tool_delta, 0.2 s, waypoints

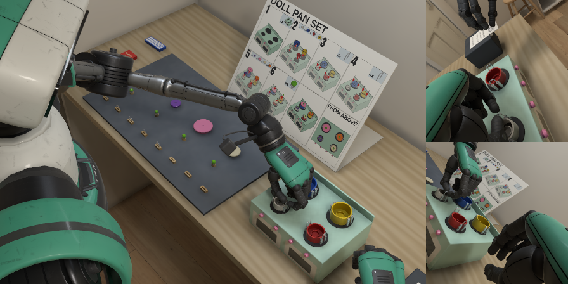R 273 892 536, 4 86 50, 7 -50 86, 12, tips 15 33 124, 21 60 125, 4 61 125, -12 61 122, -28 63 109. L 162 928 724, 6 99 -10, -71 12 70, 0, tips 17 -37 106, 18 -57 108, 7 -44 74, -10 -40 66, -21 -39 60. Base. Camera 1029, 0 71 70, 100 0 0

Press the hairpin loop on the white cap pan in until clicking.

R500500500t500500500i500500500m500500500r500500500l500501500 L500501498t500500500i500500500m499500501r500500500l501500500
